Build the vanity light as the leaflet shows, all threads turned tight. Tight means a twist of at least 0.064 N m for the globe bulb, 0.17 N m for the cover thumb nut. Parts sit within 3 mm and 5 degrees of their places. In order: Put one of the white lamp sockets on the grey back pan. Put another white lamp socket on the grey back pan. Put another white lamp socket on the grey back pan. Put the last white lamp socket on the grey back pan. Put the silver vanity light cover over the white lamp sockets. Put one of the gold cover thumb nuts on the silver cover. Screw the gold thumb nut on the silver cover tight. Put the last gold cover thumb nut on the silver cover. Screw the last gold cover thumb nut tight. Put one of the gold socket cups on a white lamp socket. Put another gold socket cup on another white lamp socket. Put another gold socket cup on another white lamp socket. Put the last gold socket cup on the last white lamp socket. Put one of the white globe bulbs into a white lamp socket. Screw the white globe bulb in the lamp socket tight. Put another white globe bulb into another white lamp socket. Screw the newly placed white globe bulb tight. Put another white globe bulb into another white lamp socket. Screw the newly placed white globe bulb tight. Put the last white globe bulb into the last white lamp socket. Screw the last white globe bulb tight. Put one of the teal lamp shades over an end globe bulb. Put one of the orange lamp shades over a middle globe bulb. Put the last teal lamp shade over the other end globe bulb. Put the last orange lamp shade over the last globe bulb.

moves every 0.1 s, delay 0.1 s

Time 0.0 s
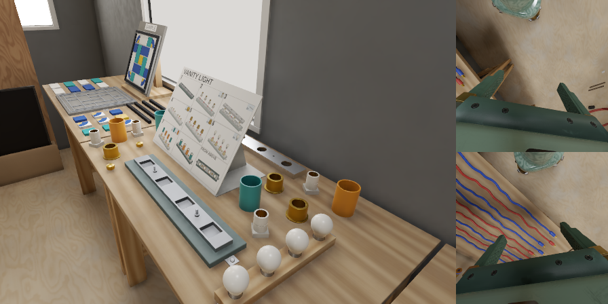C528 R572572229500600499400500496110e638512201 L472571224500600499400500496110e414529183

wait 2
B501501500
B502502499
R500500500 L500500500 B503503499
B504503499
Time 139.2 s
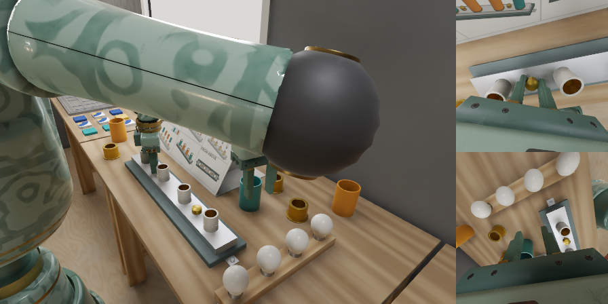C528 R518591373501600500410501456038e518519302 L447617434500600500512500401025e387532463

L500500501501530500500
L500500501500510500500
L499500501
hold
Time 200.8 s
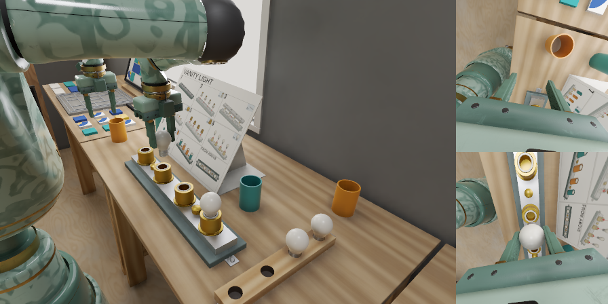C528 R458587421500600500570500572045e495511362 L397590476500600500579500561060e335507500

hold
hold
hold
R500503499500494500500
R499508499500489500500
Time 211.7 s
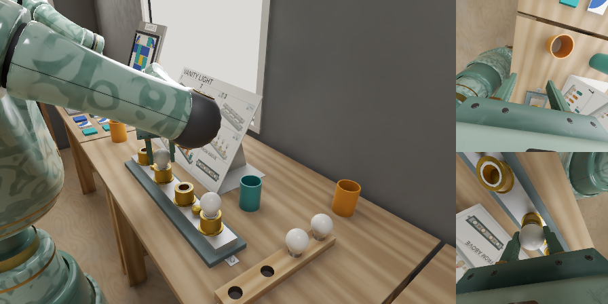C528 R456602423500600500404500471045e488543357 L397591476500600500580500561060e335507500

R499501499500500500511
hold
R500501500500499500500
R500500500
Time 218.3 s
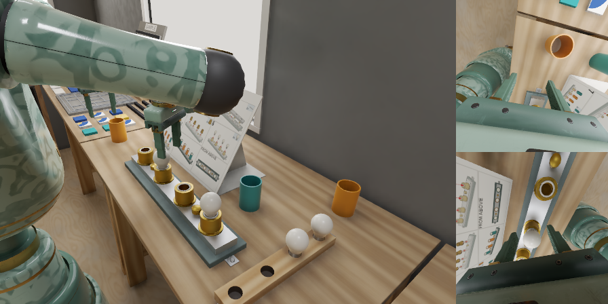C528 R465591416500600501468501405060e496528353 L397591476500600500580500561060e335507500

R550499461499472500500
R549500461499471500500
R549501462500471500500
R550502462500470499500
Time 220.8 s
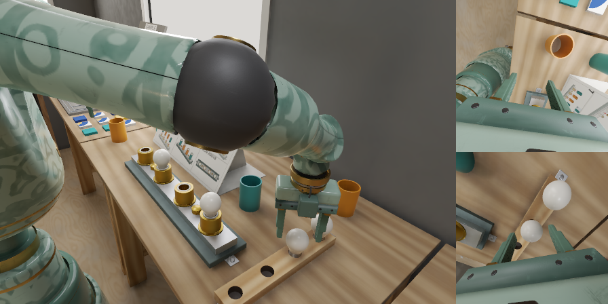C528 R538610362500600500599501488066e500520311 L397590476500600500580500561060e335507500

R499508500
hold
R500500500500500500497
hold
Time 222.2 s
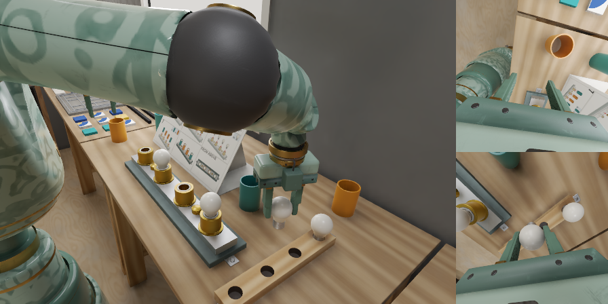C528 R526597369501600500596499528045e500513307 L397590476500600500580500561060e335507500

R455478527500454501500
R456481525499453500500
R459485524499454500500
R460489524500456501500
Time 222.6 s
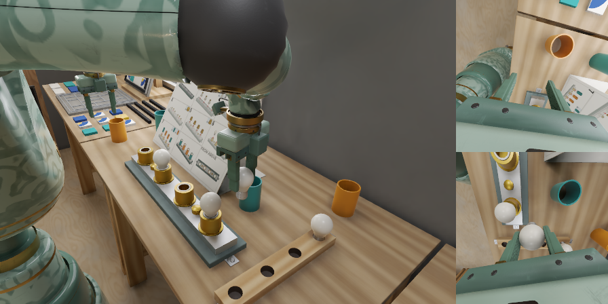C528 R507587380501600500555499583045e502506312 L397590476500600500580500561060e335507500

R457496526500459501500
R453503528500460500500
R458510525499462500500
R466515520499465501500
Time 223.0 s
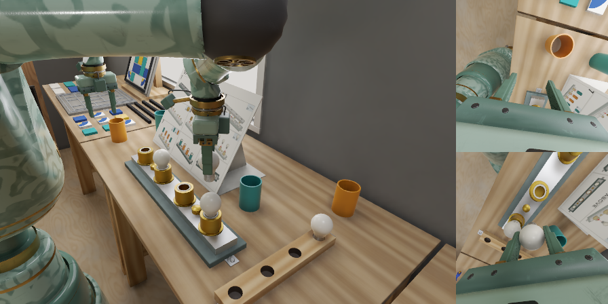C528 R488585391501600500494500600045e503503325 L397590476500600500580500561060e335507500

R479516513500478501500
R489513506
R495507502501499500500
hold
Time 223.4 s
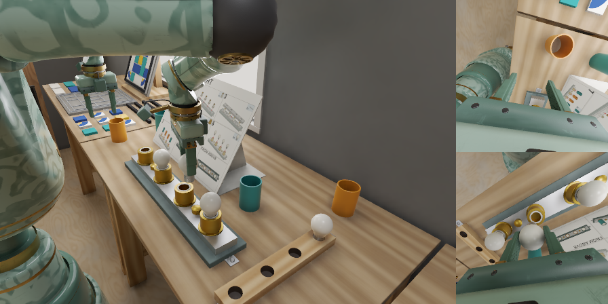C528 R478592397500600499461501592045e503506336 L397591476500600500580500560060e335507500

hold
hold
R495505503
R490511506
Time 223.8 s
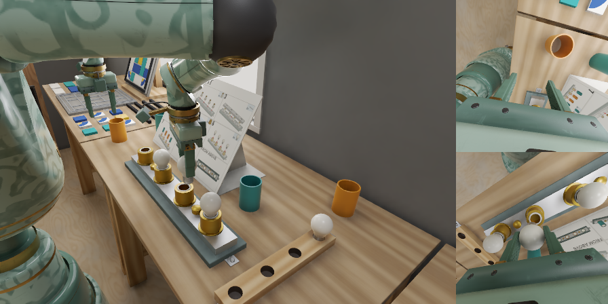C528 R477593397500600500461500592045e503506337 L397590476500600500580500561060e335507500

R491513505
R496513502
R499513500
R500513499500503500500
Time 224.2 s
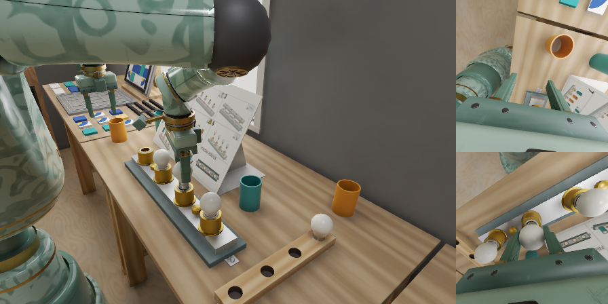C528 R474599399500600500461500592045e502510341 L397591476500600500580500561060e335507500

R500508499500522500500
R500503500500543500500
R500502500500553500500
R500502500501555500500
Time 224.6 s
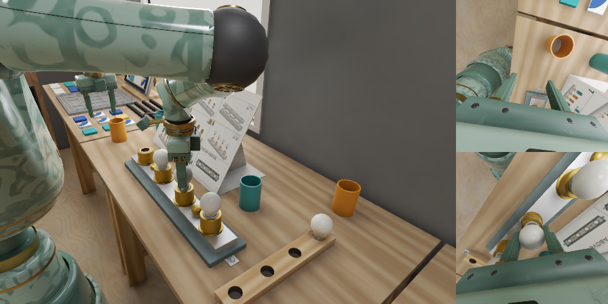C528 R474601399500600499503501600045e502515340 L397590476500600500580500561060e335507500

R500502500501555500500
R500502500501555500500
R500502500501555500500
R500502500501555500500
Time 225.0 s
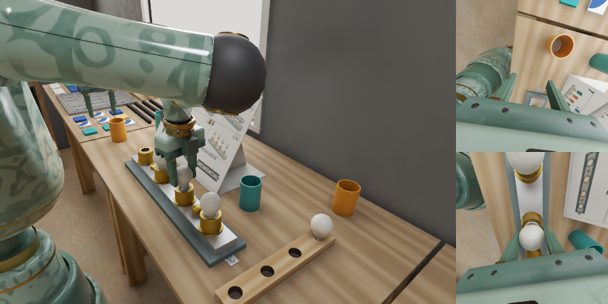C528 R474601399500600499575500566045e502521337 L397590476500600500580500561060e335507500

R500502500501555500500
R500502500501555500500
R500501499500555500500
R501501499500555500500
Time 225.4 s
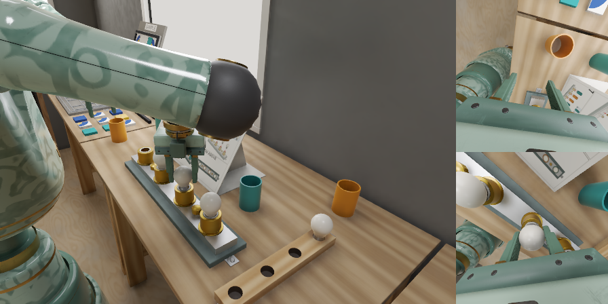C528 R474601399500600500599500490045e500528334 L397590476500600500580500561060e335507500

R501501500501555500500
R500501500501555500500
R500501499501555500500
R500501499500555500500
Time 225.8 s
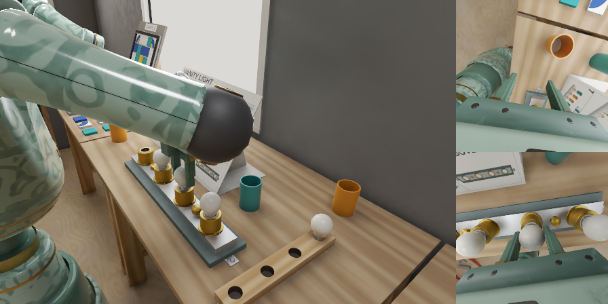C528 R474601399500600500560500420045e498535332 L397590476500600500580500561060e335507500

R500501499500555500500e495511498
R500501500501555500500e497506499
R500501500501555500500e498503499
R500501500501555500500e499501500
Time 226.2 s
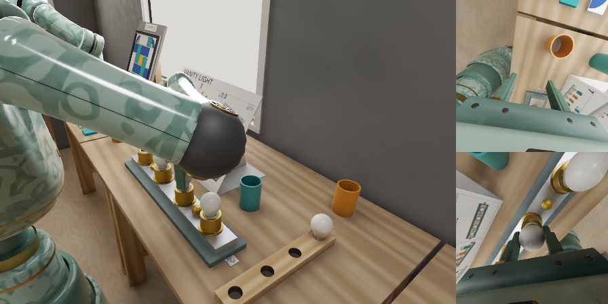C528 R474602399500600500482500402045e496539330 L397590476500600500580500561060e335507500

R500501500500555500500e500500500
R500501500500554500500e498504500
R500501500501555499500
R500501499501551499500
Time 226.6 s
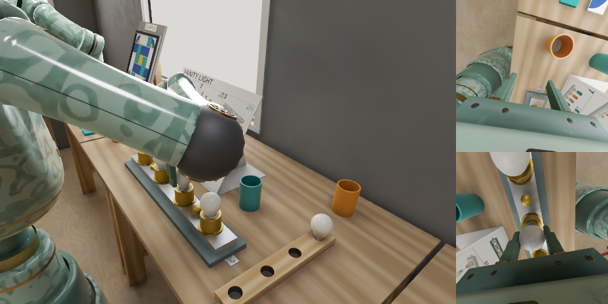C528 R474602399500600499416500446045e496540330 L397590476500600500580500561060e335507500

R500501499500532500500
R500501500500511500500
hold
hold
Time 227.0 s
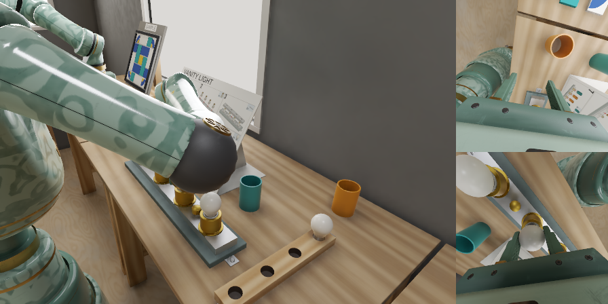C528 R474602399501600499402501483045e494544329 L397590476500600500580500561060e335507500

R500501500500500500511
hold
hold
hold
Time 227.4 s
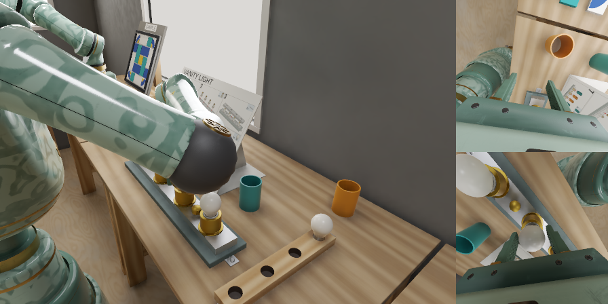C528 R474602399501600499402500483056e494544329 L397591476500600500580500561060e335507500

R500499499500496500500
R500499499500477500500
R500499500500457500500
R500499500499448500500
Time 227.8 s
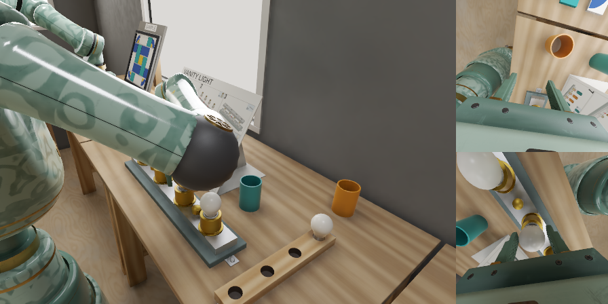C528 R474602399501600500408500460056e494543329 L397590476500600500580500561060e335507500

R499498500499446500500
R499498500499445501500
R500499500499446501500
R500499500500447500500
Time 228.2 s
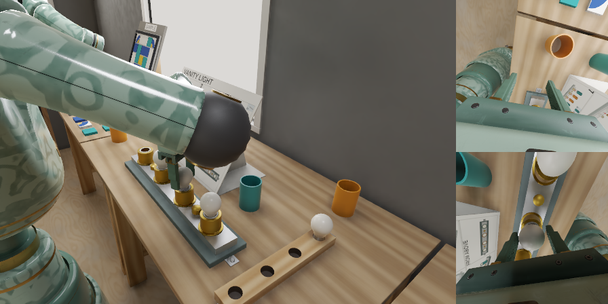C528 R474602399500600499467499405056e498536331 L397590476500600500580500561060e335507500

R500499500500447500500
R500499500500446500500
R500499500500446500500e505482507
R500499500499446500500
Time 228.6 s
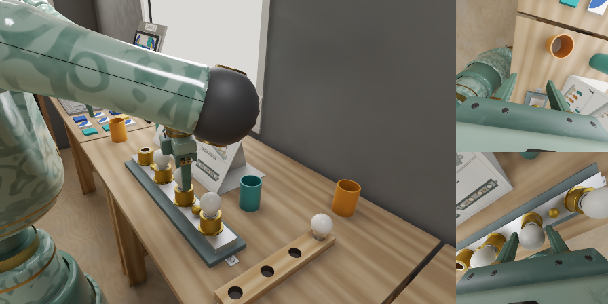C528 R474602399501600500547500412056e500529333 L397590476500600500580500561060e335507500

R500499500499446500500
R500500500499446500500
R499500500500446501500
R499499500500446501500
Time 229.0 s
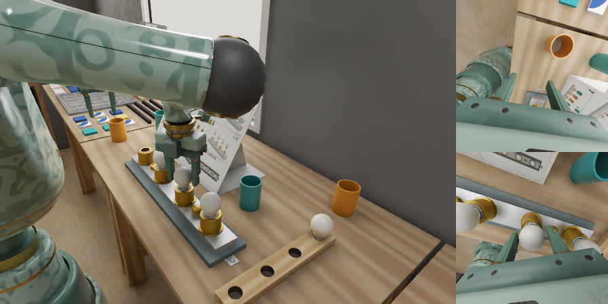C528 R474602399501600499597499474056e501522337 L397590476500600500580500561060e335507500

R500499500499446500500
R500499500499445500500
R500499500500446500500
R500500500500446500500
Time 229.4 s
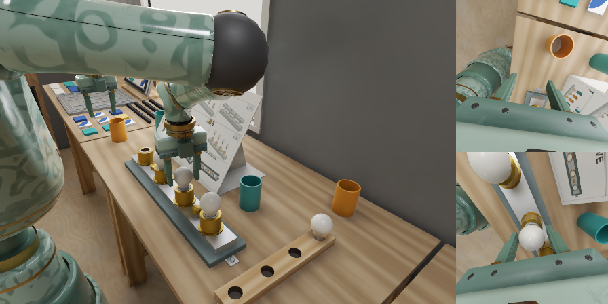C528 R474602399500600499585500553056e502516340 L397591476500600500580500561060e335507500

R500500499500446500500
R500499499499446500500
R499499500499445500500
R499499501500446500500
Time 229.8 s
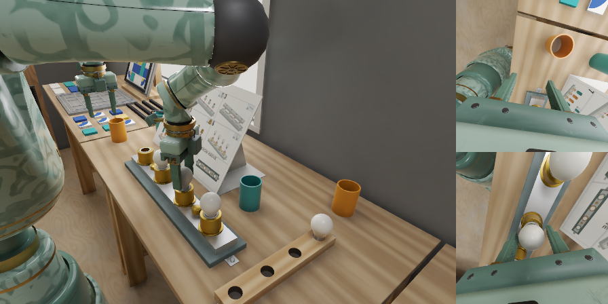C528 R474602399501600500519500598056e502510343 L397590476500600500580500561060e335507500

R500499500500446500500
R500500499499446500500
R500500500499446500500e498492507
R500499500499446500500
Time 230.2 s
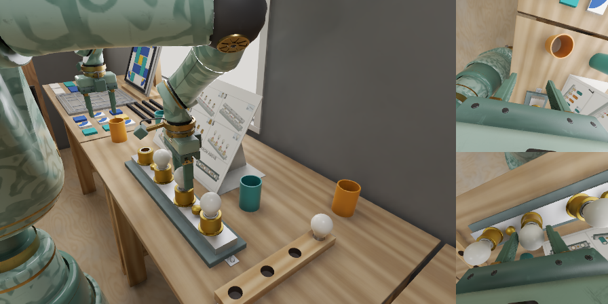C528 R474602399500600500441501581056e501504347 L397590476500600500580500561060e335507500

R500499499500449500500
R500499500500468500500
R499500500
hold
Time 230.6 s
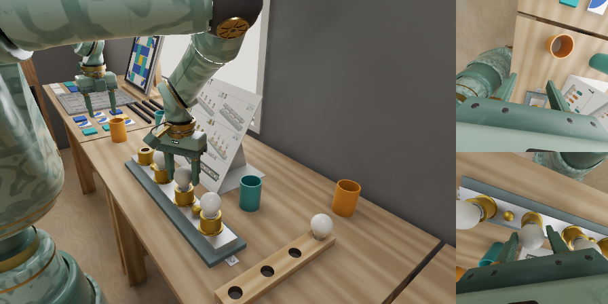C528 R474602399500600500406500534056e500500349 L397590476500600500580500561060e335507500

hold
R500499499500500500487
hold
R500500500
hold
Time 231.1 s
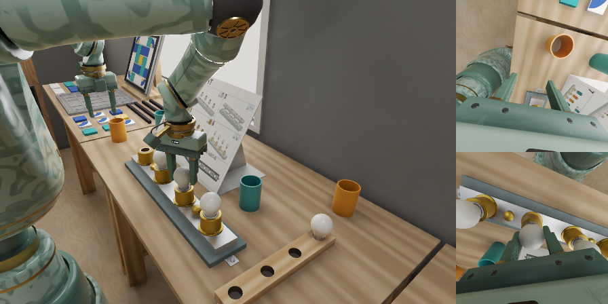C528 R474602399500600499406500534045e500500349 L397590476500600500580500561060e335507500

R500500500500504500500
R500500500500523500500
R500500500501543500500
R499500499501552500500
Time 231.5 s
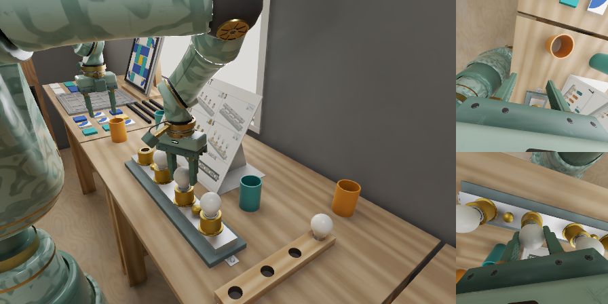C528 R474602399500600499412500548045e500501349 L397591476500600500580500561060e335507500

R499500500500554500500
R499500500500554500500
R500500500501555500500
R500500500501554500500
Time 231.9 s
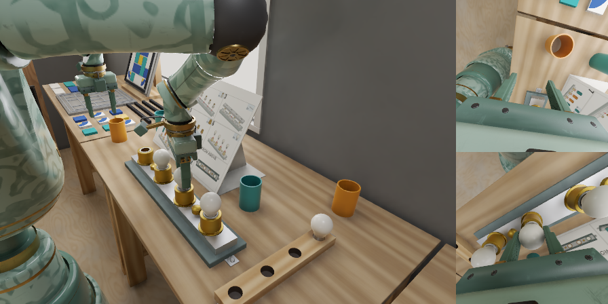C528 R474602399501600499473501596045e501507345 L397590476500600500580500561060e335507500

R499500500501554500500
R499500500501554500500
R499501500501554500500
R500501500501554500500
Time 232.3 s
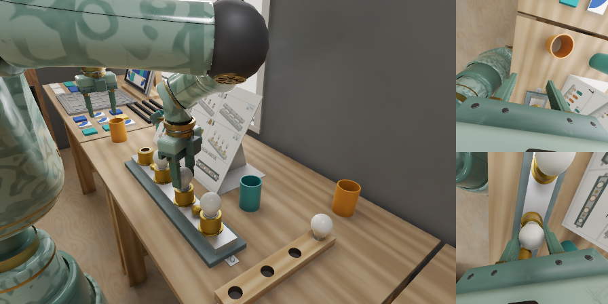C528 R474602399501600499552500585045e502513341 L397590476500600500580500561060e335507500

R500501500501554500500
R500501500501554500500
R500501500501554500500
R500501500501554500500
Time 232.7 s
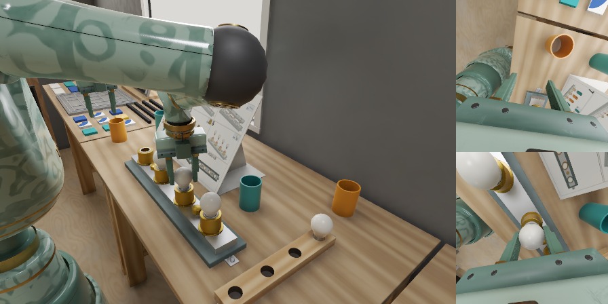C528 R474602399500600499598500520045e502520337 L397590476500600500580500561060e335507500

R500501500500554500500
R500501500500554500500
R500501500501554500500
R500501500501554499500
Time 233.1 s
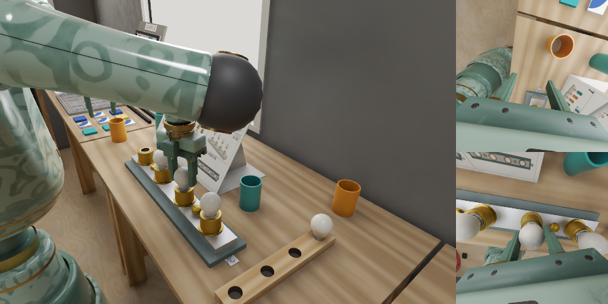C528 R474602399500600499581499442045e500527335 L397590476500600500580500561060e335507500

R500501500500554500500
R500501500501554500500
R500501500501554500500
R500501500500554500500
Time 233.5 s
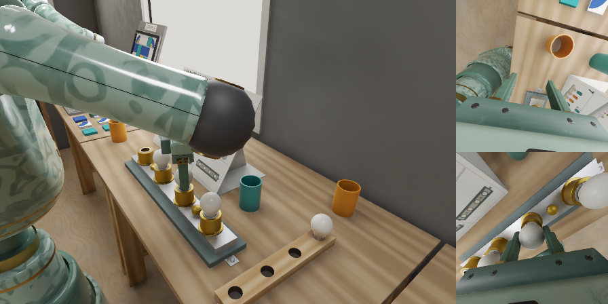C528 R474602399500600500513500401045e498534332 L397590476500600500580500561060e335507500

R500501500500554500500
R500501500501554499500e496510497
R500501500501553499500
R500501500501554500500
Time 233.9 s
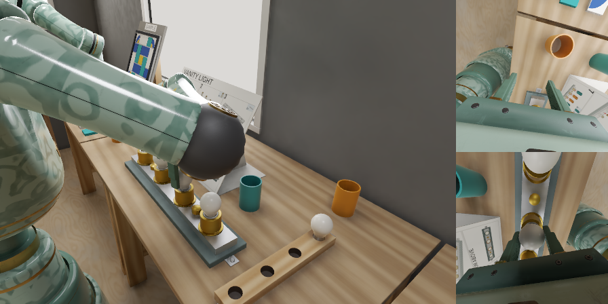C528 R474602399501600500436500423045e496540330 L397591476500600500580500561060e335507500

R500501500501550500500
R500500499500531500500
R500500499500511500500
hold
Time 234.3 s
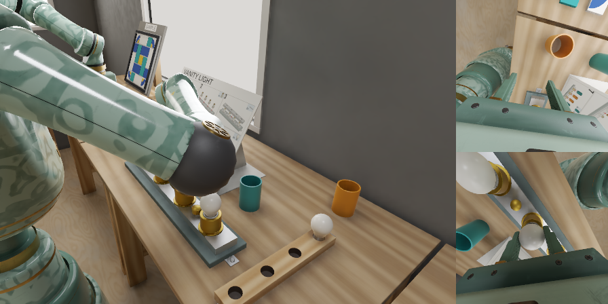C528 R474602399500600499402500480045e493545329 L397590476500600500580500561060e335507500

hold
R500500500500500500511
hold
hold
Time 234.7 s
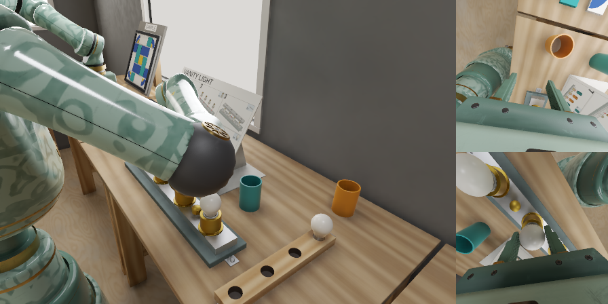C528 R474602399500600499402500482056e493545329 L397590476500600500580500561060e335507500

hold
R499500500500496500500
R499500500500478500500
R500499500500458500500
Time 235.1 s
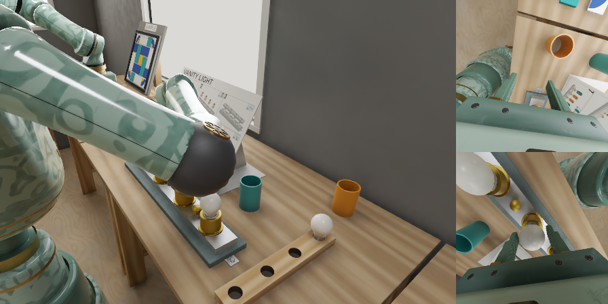C528 R474602399500600499403500475056e493545329 L397590476500600500580500561060e335507500

R500499499500450500500
R500499499499449500500
R500499500499448500500
R500499501500448501500
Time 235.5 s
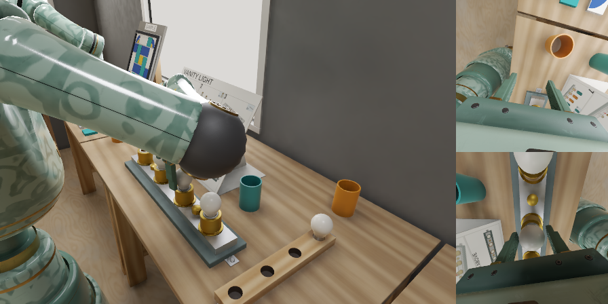C528 R474602399501600499446500416056e496539330 L397590476500600500580500561060e335507500

R499500500500449501500e507481504
R499500500500448500500
R500499500499448500500
R500499500499448500500
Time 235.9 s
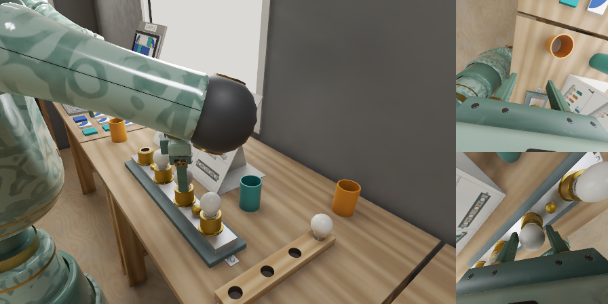C528 R474603399500600500522500402056e499532333 L397590476500600500580500561060e335507500

R500499500500448500500
R500499500500449500500
R500499500500449500500
R499500500500449500500
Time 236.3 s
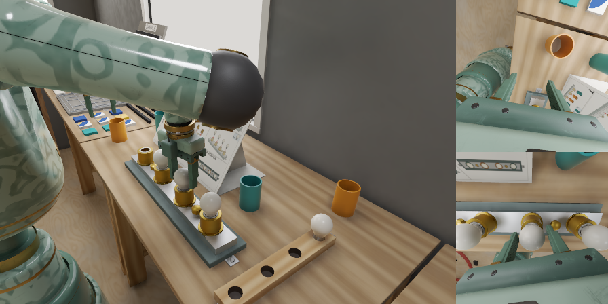C528 R474602399501600500584499446056e501525335 L397590476500600500580500561060e335507500

R499500500499448500500
R500499500499451500500
R500499500500470500500
R500499499500490500487
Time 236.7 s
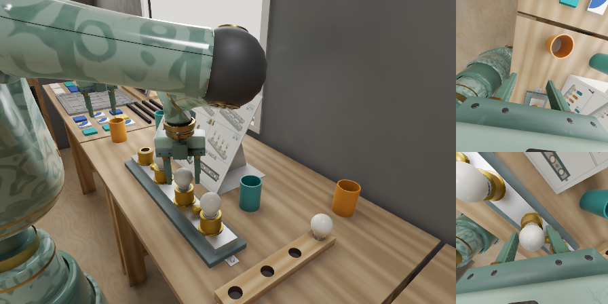C528 R474602399501600500599499515056e502519338 L397591476500600500580500561060e335507500

hold
hold
R500500500
R500500500500504500500
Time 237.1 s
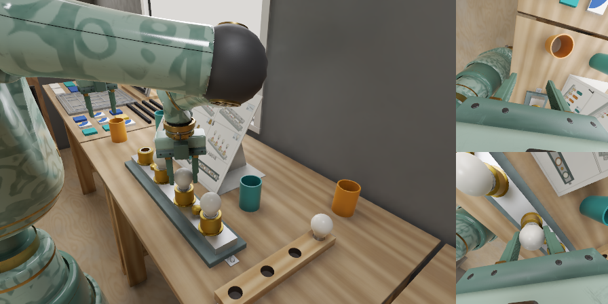C528 R474602399501600499598499519045e502519338 L397590476500600500580500561060e335507500

R500500500500524500500
R500500500501546500500
R500500500501555500500
R500500499501557500500
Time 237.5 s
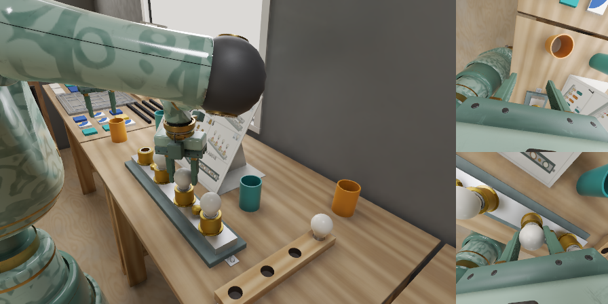C528 R474602399500600500596499473045e501522337 L397591476500600500580500561060e335507500

R499500499501557500500
R499500500500557500500
R500500500500557500500
R500500500501557500500
